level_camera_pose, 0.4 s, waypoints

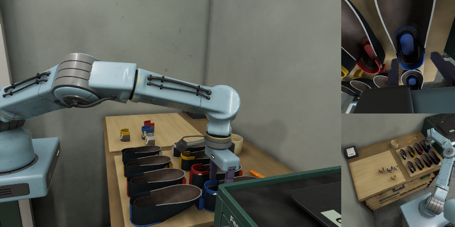R 125 328 549, -1 100 -1, 29 -1 -96, 64. Camera 416, 1 28 96, 100 -3 0
R531582387499600499529499404064

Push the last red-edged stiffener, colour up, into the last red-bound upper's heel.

R531581388500600499529499404064
